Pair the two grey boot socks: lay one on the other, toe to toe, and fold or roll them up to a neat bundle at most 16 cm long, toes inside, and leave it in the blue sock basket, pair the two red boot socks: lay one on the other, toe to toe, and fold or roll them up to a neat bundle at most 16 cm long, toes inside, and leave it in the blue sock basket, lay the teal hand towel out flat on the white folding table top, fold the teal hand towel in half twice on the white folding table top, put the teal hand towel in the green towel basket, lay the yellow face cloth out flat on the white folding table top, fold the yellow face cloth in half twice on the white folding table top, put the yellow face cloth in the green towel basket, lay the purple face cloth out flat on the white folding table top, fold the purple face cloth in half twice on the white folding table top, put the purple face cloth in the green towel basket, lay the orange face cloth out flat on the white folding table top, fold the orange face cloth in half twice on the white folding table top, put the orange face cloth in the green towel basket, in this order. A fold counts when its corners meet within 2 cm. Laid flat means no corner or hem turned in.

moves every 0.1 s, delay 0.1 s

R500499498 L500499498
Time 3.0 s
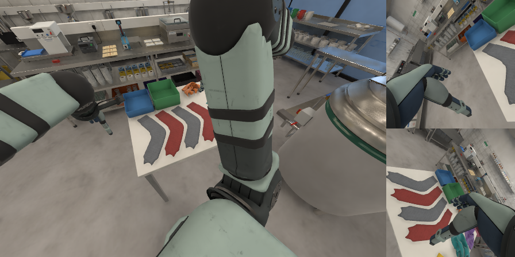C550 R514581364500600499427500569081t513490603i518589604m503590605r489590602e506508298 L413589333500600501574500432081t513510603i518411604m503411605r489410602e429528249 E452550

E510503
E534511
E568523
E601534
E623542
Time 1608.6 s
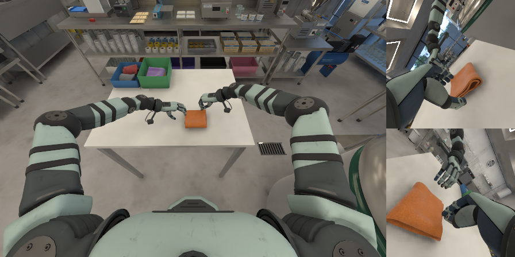C556 R511636378474596507408473527000t511539602i520540604m503543606r489542602e572569309 L476637367541591509411542481052t513493604i518429605m503428605r489428602e403575304 E500556

R515499499500506500500t500500501 L497497509499493505500
R515499499500506500500 L497498509499493505500
R515499499500506500500 L496498510499492504500
R515500499500506500500 L496498510499492504500
R515499499500506500500t500500499 L496498510498492504500
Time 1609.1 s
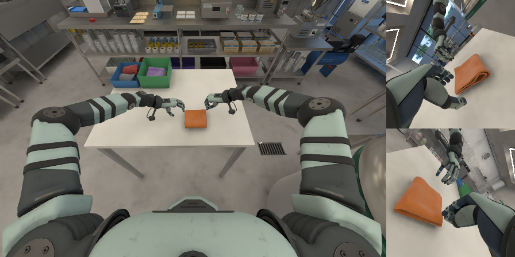C556 R518636378475596510411473537000t511539603i520540605m503543606r489542602e578567306 L473637373533594511412535468052t513493604i518429605m503428605r489428602e404571304 E500556

R515499499500506500500 L496498510498492504500
R515499499500507500500 L496498510499492504500
R513500499500506500500e510504495 L497497508499494504500
Re505506498 L498498504
L499499501500499501500
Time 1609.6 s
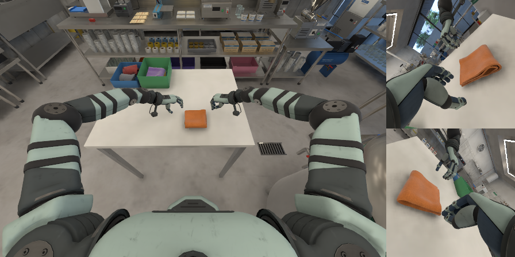C556 R526636378476596513416473546000t511538602i520541605m503543606r489542602e584566303 L471636378525596512414528456052t513493604i518429605m503428605r489428602e407569306 E500556

hold
R499498499
L500499498
Ri501500500
R502499497501501500500t500493502i500506502m500505501r500507502 L502499498
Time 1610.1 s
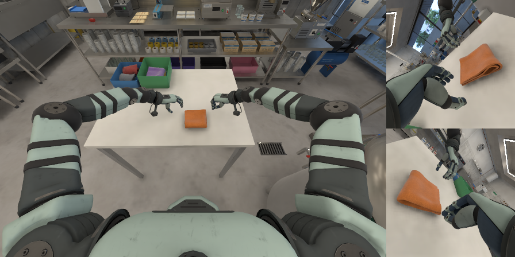C556 R526635378476596513416473546000t511538602i520540605m503543606r489542602e585566303 L471636378524596512414527456052t513493604i518429605m503428605r489428602e407568306 E500556

R503498495501502501500t499475504i501524504m498523503r499525504 L504499498500501501500
R505496490500504501500t498457502i502539502m498539501r498537502 L509497497500504502500
R508495485500506501500t500461500i499539498m500538499r500535499 L513496497499506502500
R511494481501508501500t501473497i498526496r502522497 L517496496499508503500
R512494478501509501500t502488498i497512497m502512497r502513497 L519497494499509504500
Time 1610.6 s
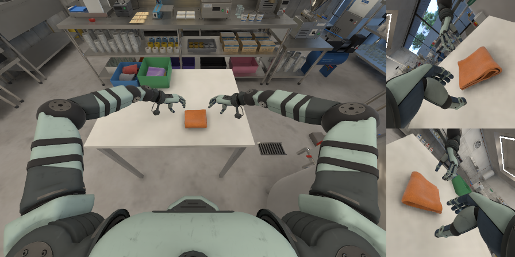C556 R528634373476596515419472552069t510498605i521580607m502581608r488579604e590565299 L475635378523597510411525461052t513493604i518429605m503428605r489428602e410567307 E500556

R511494476501510501500 L521497494499509505500
R510496475501510501500 L520499494498509505500
R509498476502510502500t501500500 L520499494498509504500
R508499476503510503500i499500500 L520499494499509504500
R507500474503509503500t501500500m500499500 L521501493499509505500
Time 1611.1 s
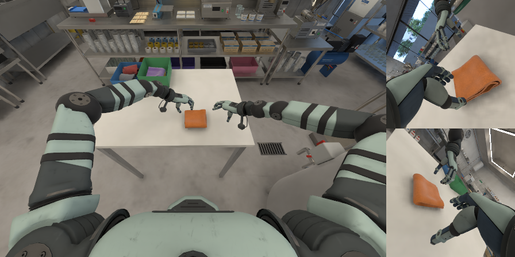C556 R534632362477595523431468565081t512491604i519588605m503588605r490588602e602562289 L486635375516599504404516476052t513493604i518429605m503428605r489428602e421565311 E500556

R505500473504509504500 L522504492499510506500
R503500472506509505500 L523506492500510506500
R501502471506510505500 L522508492500510506500
R499502472506510505500 L517509493500509506500
R497502473506509505500 L511509495499509506500
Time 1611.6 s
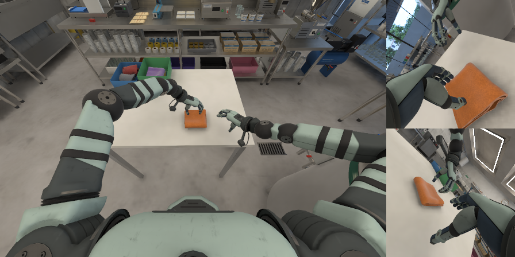C556 R535633348475590535446457572081t512491603i518587605m503587605r490588602e611567276 L497638372506600501400506494052t513493604i518429605m503428605r489428602e435565314 E500556

R496503474506507505500 L506509497499506504500
R495505474506505505500 L502509498500503502500
R494505476507504504500 L499509499
R493505479506503503500 L498508499
R494505484505502503500 L499506498
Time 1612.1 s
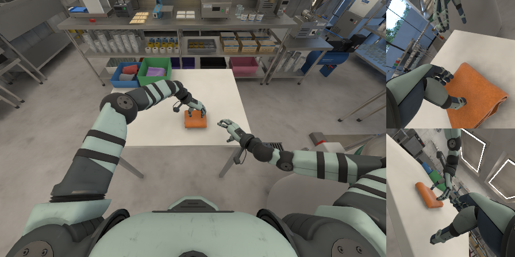C556 R533635336472583548458445572081t512491603i518587605m503587605r490588602e615576270 L499643371500600500400500501052t513493604i518429605m503428605r489428602e444568314 E500556

R496503489503501502500 L499504499
R497501494502501501500 L499502499
hold
hold
hold
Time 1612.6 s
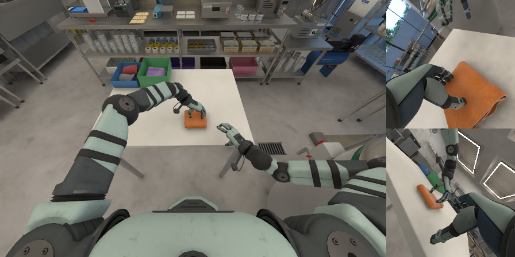C556 R532636332471581552460441570081t512491603i518587605m503587605r490588602e614581271 L499645371500600500400500501052t513493604i518429605m503428605r489428602e444570314 E500556

hold
hold
hold
R498500499 L498499498
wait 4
L499501499
L499503499
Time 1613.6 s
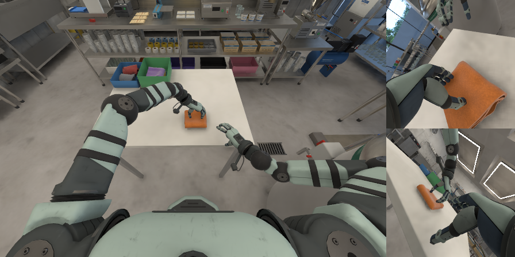C556 R532636332471581552460441570081t512491603i518587605m503587605r490588602e614581271 L499645371500600500400500501052t513493604i518429605m503428605r489428602e444570314 E500556

L499504499
L499504499
L499504498
L499504498
L499505499
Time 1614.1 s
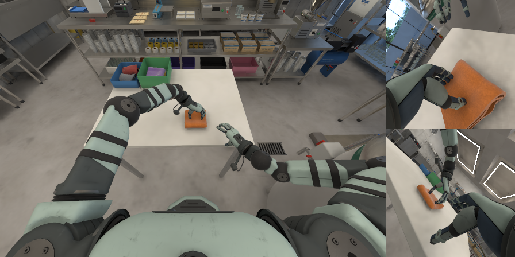C556 R532636332471581552460441570081t512491603i518587605m503587605r490588602e614581271 L499647371500600500400500501052t513493604i518429605m504428605r489428602e445571314 E500556

L499505499
L499499499
hold
hold
Lt499499500i500499499
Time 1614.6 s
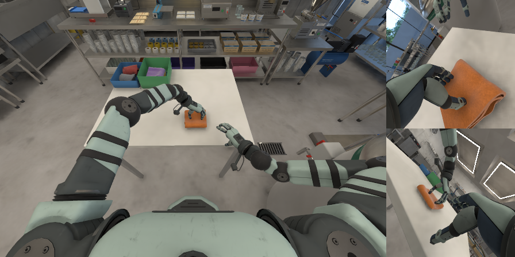C556 R532636333471581552460441570081t512491603i518587605m503587605r490588602e614581272 L499647371500600500400500501052t513493604i518429605m504428605r489428602e445572315 E500556

Li499499500
hold
Lt499500500i500498500r500499500
L498500498500499500500t499502501i500497500m499498501r500498500
L498500496500497500500i500496500
L498500494500493500500
L498500492500490500500t500503500m500498500
L498500490500487500500t501504500m501500500r500501500
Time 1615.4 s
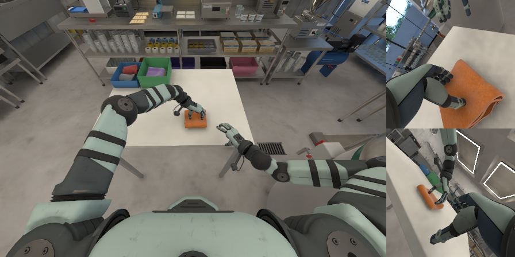C556 R532636332471581552460441570081t512491603i518587605m503587605r490588602e614581271 L499647371500600500400500496054t511493605i517426605m503427606r489426602e442570314 E500556

L498501488500485500500t502497500i500504500m501502499r500504500
L499500488499484499500t502489499i500508500m501505499r500506500
L499500488499485499500t502481498i500512500m500507499
L498500488500485500500t502485498i500510499m500506499r500505500
L498500488500484500500i500509499m500507500r500507500
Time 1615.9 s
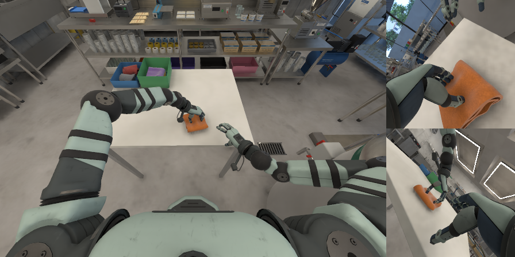C556 R532636332471581552460441570081t512491603i518587605m503587605r490588602e614581271 L499647366501600500404501471042t512486605i517432605m504431605r489431602e433565314 E500556

L499500489500484500500t501497499i500506499m500507500r500509500
L499500488500485500500t500501500r500509500
L498500489500485500500m500504500r500508500
L499500489500484500500t500502501e494501499
L499500489500484500500t501502501i500501501
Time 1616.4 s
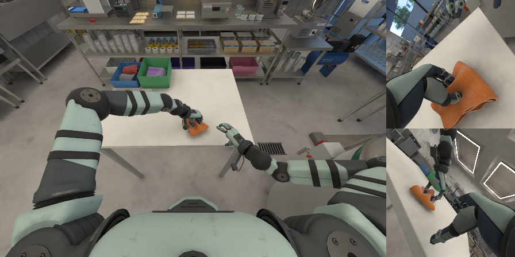C556 R532636332471581552460441570081t512491603i518587605m503587605r490588602e614581271 L498647360501600500416501445028t512480604i517439605m503439604r489441602e428562313 E500556

L499501488500485500500r500502500
L499500489500485500500r500502500
L499500489500485500500t501500500m500502501r500503500
L499501489500485500500
L499501488500485500500i501502500
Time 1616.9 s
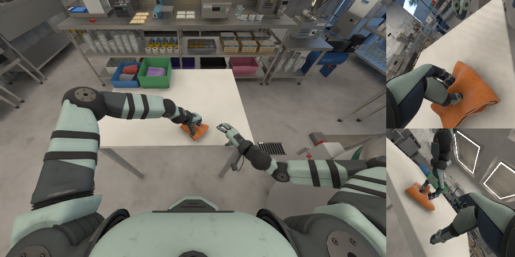C556 R532636333471581552460441570081t512491603i518587605m503587605r490588602e614581272 L498647355501600501435502424030t512482604i517440606m503441605r489445602e427562312 E500556

L499501488500484500500
L499501489500484501500m500501500r500502500
L499501489500485501500t501499500
L499501488500485500500m500501500
L499501488500484500500e514504502
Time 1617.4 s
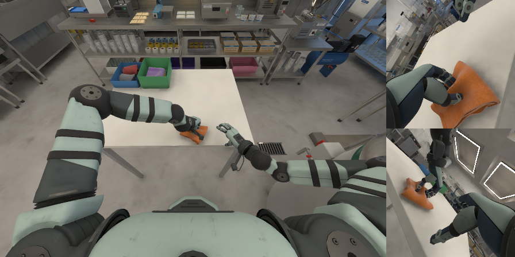C556 R532636333471581552460441570081t512491603i518587605m503587605r490588602e614581272 L498647350501600502459502409028t512482604i518441606m503442605r489446603e432560313 E500556

L499501488500484500500m500501500
L500501488499485501500
L500501489499485501500
L499501490500486500500
L499501491500487500500
